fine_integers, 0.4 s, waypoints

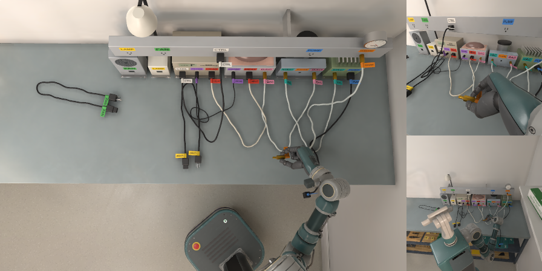R 272 -452 964, 42 42 -81, 75 -66 4, 4, tips 19 33 124, 16 58 126, 7 45 62, -10 43 56, -22 42 51. Base. Camera 408 -167 2125, 10 -9 -99, -64 -77 0
27233,-45166,96416,-25357,-11701,-8589,359,1934,3287,12424,1575,5811,12555,671,4482,6245,-990,4306,5569,-2182,4211,5100,0,0,0

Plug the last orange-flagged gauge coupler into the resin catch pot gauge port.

29653,-49440,99488,-27324,-7789,-8959,0,1929,4783,11926,1856,4259,11960,667,4480,6230,-1001,4333,5545,-2144,4215,5113,1,-2,-3
